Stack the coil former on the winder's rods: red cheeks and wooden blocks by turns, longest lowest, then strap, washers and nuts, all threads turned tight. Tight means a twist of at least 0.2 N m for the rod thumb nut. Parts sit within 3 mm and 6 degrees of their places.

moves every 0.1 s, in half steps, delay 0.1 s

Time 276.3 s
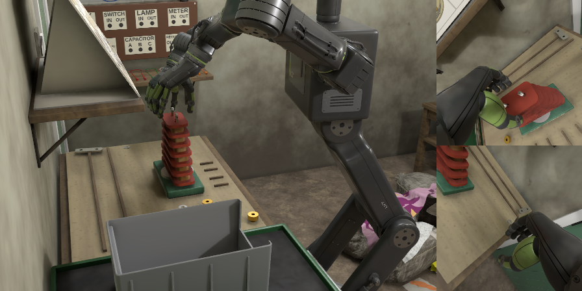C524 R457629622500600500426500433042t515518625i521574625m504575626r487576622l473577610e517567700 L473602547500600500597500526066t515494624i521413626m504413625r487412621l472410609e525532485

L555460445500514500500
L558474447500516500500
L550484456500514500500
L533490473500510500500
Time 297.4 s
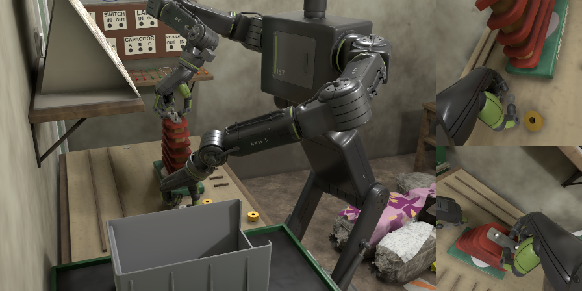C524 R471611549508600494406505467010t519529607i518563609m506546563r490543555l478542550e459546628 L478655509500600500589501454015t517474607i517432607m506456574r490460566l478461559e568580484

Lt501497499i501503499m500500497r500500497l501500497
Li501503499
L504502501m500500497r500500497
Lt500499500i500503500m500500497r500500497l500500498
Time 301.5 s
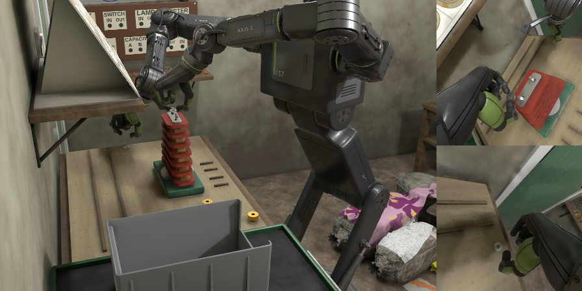C524 R426648606500600500411500546019t517523607i517571607m506543575r490540566l479539559e456568663 L473602538500600500598500480006t518468606i518438607m506455564r490458557l478459552e563538496

hold
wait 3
R506496497 L504498498
hold
hold
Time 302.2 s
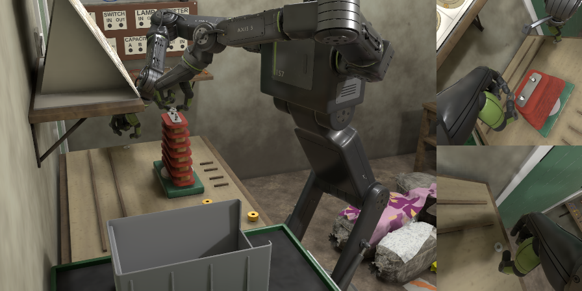C524 R426648606500600500411500546019t517523607i517571607m506543575r490540566l479539559e456568663 L473602538500600500598500480006t518468606i518438607m506455564r490458557l478459552e563538496

hold
R503498494t500502500i500499500 L506500505
R504500490t501507498i501494498m500500498r500500499l500500499 L508502512
R504518493t500504499i500497499m500500499r499500500l500500501 L509504514
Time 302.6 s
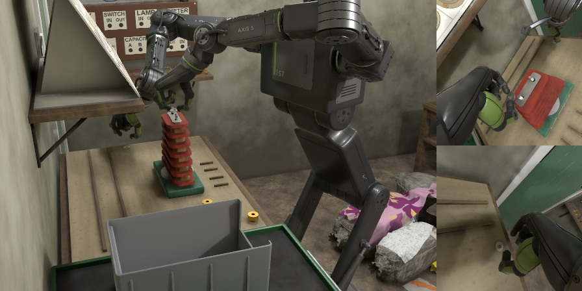C524 R427648604500600500411500546016t517525606i517569607m506544574r490540566l479539559e456568662 L473602539500600500598500480006t518468606i518438607m506455564r490458557l478459552e563538496

R504536498t501509497i502492497m500500497r500500498l500500498 L508506512499498499500
R503538503t500497501i500502502m500500501r500500501l500500501 L506506508
R501528501 L506506505500500500500
R503518500
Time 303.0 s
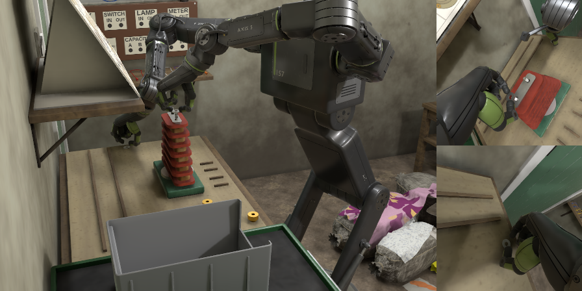C524 R427655604500600500411500546011t518529605i518566607m506543573r490540565l479539559e455571660 L474603541501600500598499481006t518468606i518438607m506455564r490458557l478459552e562537497

R504510498i499502500
hold
hold
hold
Rt500505500i500495500 L500500500
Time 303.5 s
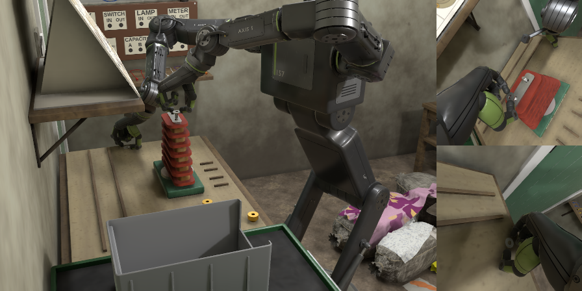C524 R427657604500600500411500546016t517525606i517569607m506543574r490540566l479539560e455572659 L475604541500600500598500481006t518468606i518438607m506455564r490458557l478459552e562537497

R503500500t500506500i500498500 L500502500
Rt500503499i500497499m500500498r500500498l500500499 L501504499
Rt500503499i500497499m500500497r500500497l501500497 L503506500
Rm500500497 L503508500
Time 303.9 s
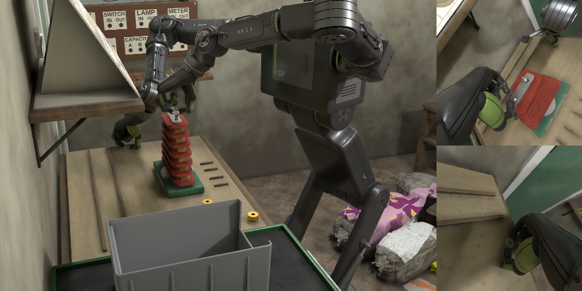C524 R427657604500600500411500546011t517529606i517567607m506543574r490540566l478539560e455572659 L474605541500600500598500481006t518468606i518438607m506455564r490458557l478459552e561538497

Rm500500497r500500497l501501497 L503512500
Rt501502500i500498500m500500497r500500497l501500498 L503514500e496500499
Rt501502500m500500497l500500498 L503512500
Rt500502500i500498500m500500497r500500497l500500498 L503508500
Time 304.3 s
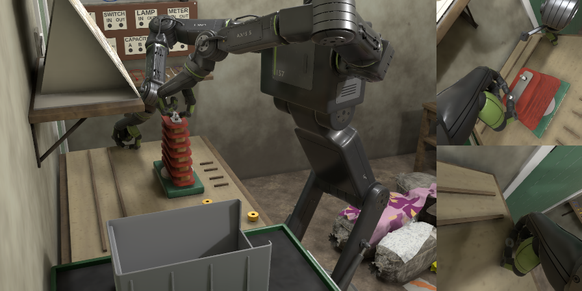C524 R427657604500600500411500546008t517531605i518564606m506544570r490540562l479540556e455572659 L474607541501600500598499481006t518468606i518438607m506455564r490458557l478459552e561538497

Rt500502500i500498500m500500497l500500498 L504508498
Rt500502500m500500497r500501498l500501498
Rt500503499i500497499m500501498r500501498
Rl500501499
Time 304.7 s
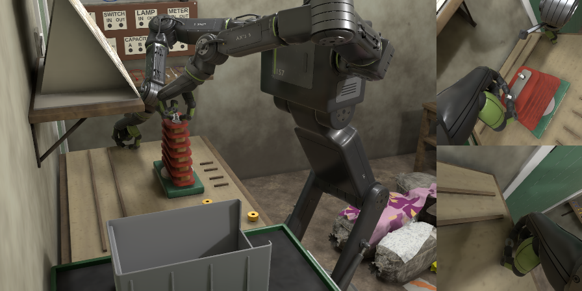C524 R427657604500600500411500546006t518532606i518563607m506544565r490541559l479540553e455572659 L474609541500600500598500481006t517468606i518438607m506455564r490458557l478459552e560539496

Rr500501499l500501499
Lt501497499
Rr499501499 Lt500499500i500501500
Lt500501500i500499500
Lt500504501i500497500
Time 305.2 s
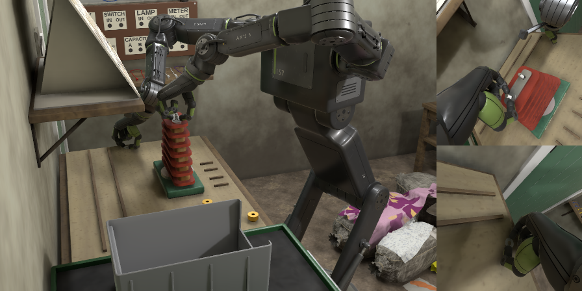C524 R427657604500600500411500546006t518532606i518563607m506544565r490542557l478541552e455572659 L474609540500600500598500481006t518468606i518438607m506455564r490458557l478459552e560539496

Lt499506501i499494500
Lt499510500i498488500m500501504r500502503l500501503
Lt499510500i499491500m500500506r500503504
Lt499509500i499495500m500500506r500501506
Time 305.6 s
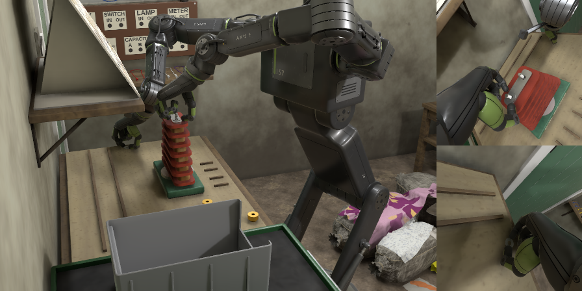C524 R427657604500600500411500546006t518532606i518563607m506544565r490542557l478541552e455572659 L474609540500600500598500481021t517478607i517428607m506456568r490460560l478460554e560539496

Lt500502500m500500505r500500504l501502503
Lt500499500m500501504r500499503l501502503
Lr500500502l501501503
Lr500500502
